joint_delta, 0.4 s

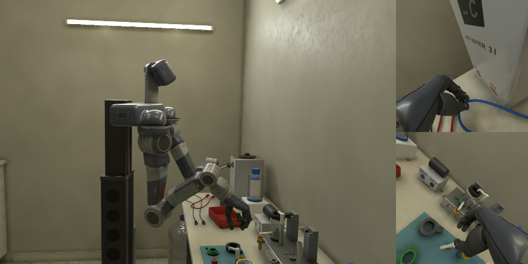R joints -50 8 73 124 14 -95 -33, 403 -241 141, 1 0 -100, 97 23 1, 23, tips 15 28 124, 24 66 126, 7 66 125, -10 40 66, -21 40 59. L joints -18 34 87 94 -37 -56 28, 373 544 47, 24 1 -97, 7 -100 0, 1, tips 16 -37 126, 25 -53 126, 8 -52 127, -10 -43 56, -22 -41 51. Torso joints 595. Base. Camera 274 -1431 622, -2 99 -10, 100 3 2

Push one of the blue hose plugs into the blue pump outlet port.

R502502499500498498498499t500500500i500500500m500500500l500500500 L509537521492409511586499t501481494i497510497m498509496r499501500l500500500 B500500500
